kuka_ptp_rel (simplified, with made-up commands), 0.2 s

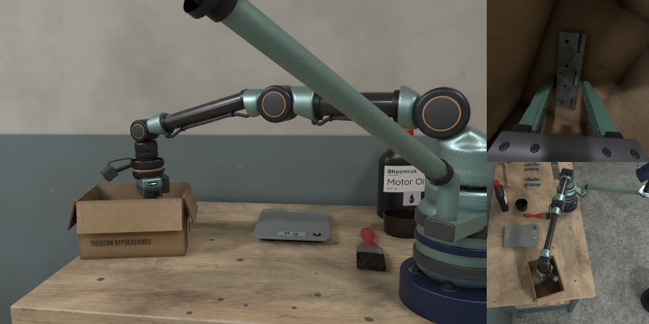R joints -27 82 23 75 129, 528 274 18, -1 0 -100, 98 -21 -1, 47. Camera -316 644 340, 79 -58 -17, -59 -81 -1

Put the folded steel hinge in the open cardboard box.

PTP_REL {A1 0.00, A2 -0.33, A3 0.27, A4 0.06, A5 0.00}
